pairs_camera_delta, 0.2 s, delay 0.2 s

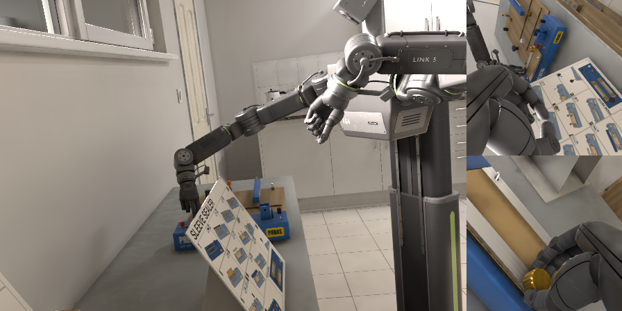R -124 203 1475, 13 98 18, 17 15 -97, 18, tips 13 23 105, 21 54 106, 6 54 105, -8 34 52, -17 33 47. L 181 -25 931, -42 91 -6, 6 -4 -100, 0, tips 15 -31 91, 16 -48 92, 6 -37 62, -8 -34 56, -18 -33 50. Base. Camera 535, -13 -98 -18

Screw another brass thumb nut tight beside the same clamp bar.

R: position x=+0 y=+0 z=+1 rotation rx=+5.1 ry=+34.1 rz=+6.1 grip=-16 thumb thumb_x=+0 thumb_y=+14 thumb_z=-4 index index_x=-2 index_y=-7 index_z=-3 middle middle_x=+0 middle_y=-4 middle_z=-1 ring ring_x=+0 ring_y=+0 ring_z=-3 little little_x=+0 little_y=+0 little_z=-2 | L: position x=+0 y=+0 z=+0 rotation rx=-0.1 ry=+0.0 rz=+0.1 thumb thumb_x=+0 thumb_y=+0 thumb_z=+0 index index_x=+0 index_y=+0 index_z=+0 middle middle_x=+0 middle_y=+0 middle_z=+0 ring ring_x=+0 ring_y=+0 ring_z=+0 little little_x=+0 little_y=+0 little_z=+0 | base forward=+0 left=+0 turn_left=+0.0
